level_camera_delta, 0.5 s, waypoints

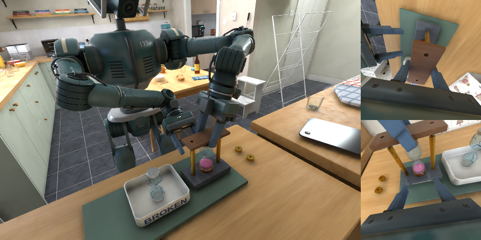R 12 372 473, 41 56 -72, -86 0 -50, 69. L 52 290 405, -30 94 -17, 50 0 -87, 51. Base. Camera 437, -3 49 87, 100 7 0

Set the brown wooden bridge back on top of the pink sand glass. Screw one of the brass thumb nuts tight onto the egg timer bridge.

R500500500500500500500 L500512501501500500495 B500500500
